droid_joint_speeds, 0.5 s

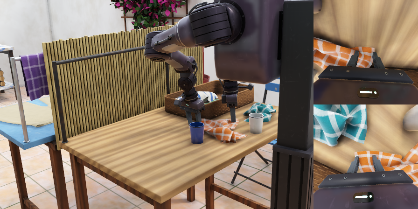R joints 81 73 -122 114 -58 -17 99, 303 -345 17, -8 -4 -100, -48 88 0, 41. L joints 74 -16 -113 58 -56 1 69, 410 -185 18, -3 -19 -98, 99 -14 0, 42. Torso joints 795. Camera -448 1068 583, 62 -72 -29, -77 -64 -5

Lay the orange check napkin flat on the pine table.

[-0.03, -0.02, -0.01, -0.04, 0.04, 0.00, -0.02, 0.63, -0.02, -0.03, -0.02, -0.07, 0.01, 0.01, -0.02, 0.64, 0.000]
